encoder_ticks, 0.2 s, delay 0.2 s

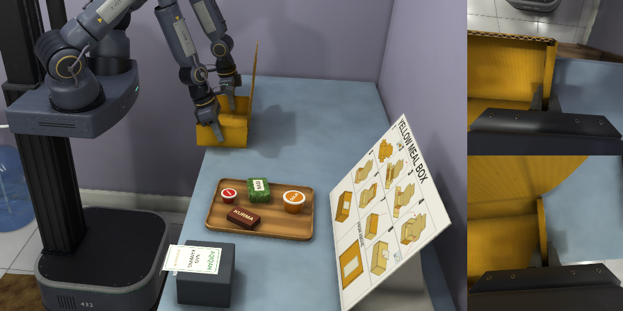R joints -40 63 -31 110 -26 -2 -131, 487 -79 838, 37 0 -93, 1 -100 0, 9. L joints -23 57 -26 102 1 16 8, 499 152 837, 18 0 -98, -1 100 0, 9. Torso joints 578. Base. Camera 667 -1394 1593, -9 84 -53, 99 11 2
1596,2770,1690,3300,1750,2027,561,9,1790,2701,1754,3213,2060,2226,2134,9,578,0,0,2048

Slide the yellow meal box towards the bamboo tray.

1596,2779,1690,3294,1755,2025,565,8,1792,2703,1756,3213,2060,2224,2133,8,577,0,0,2048
